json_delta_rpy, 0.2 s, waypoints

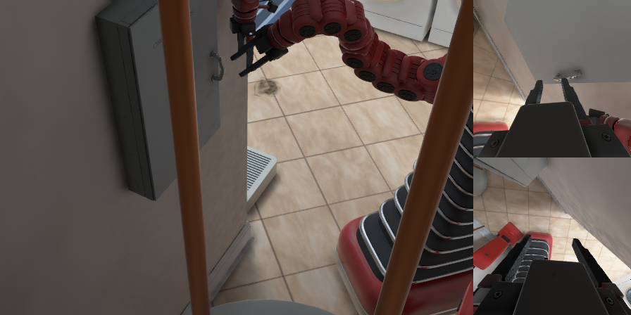R 655 -170 1169, 0 0 -100, 0 -100 0, 80. L 724 27 1300, 57 -37 -73, 28 -75 60, 36. Camera 1070 1286 2294, -18 -68 -71, -96 26 -1

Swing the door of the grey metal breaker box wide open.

{"right": {"position": {"x": -0.3, "y": 0.0, "z": 0.1}, "rotation": {"roll": 0.0, "pitch": -0.1, "yaw": 0.0}}, "left": {"position": {"x": -0.9, "y": -19.5, "z": -6.5}, "rotation": {"roll": 16.6, "pitch": -9.5, "yaw": -17.5}}}
